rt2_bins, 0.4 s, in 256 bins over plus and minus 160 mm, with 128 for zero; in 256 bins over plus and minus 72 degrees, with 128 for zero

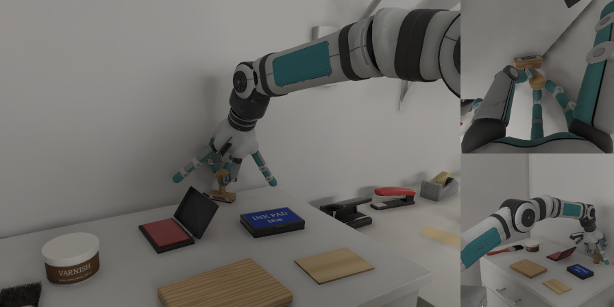R 610 662 928, 33 37 -87, 77 44 47, 28, tips 0 -21 148, 113 -37 129, 13 18 149, -13 18 148, -111 -36 131. Camera -162 411 1202, 92 28 -27, 29 -96 0

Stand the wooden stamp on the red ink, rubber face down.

0 128 128 134 128 128 128 237 128 137 123 121 130 134 123 121 125 132 122 124 136 131 135
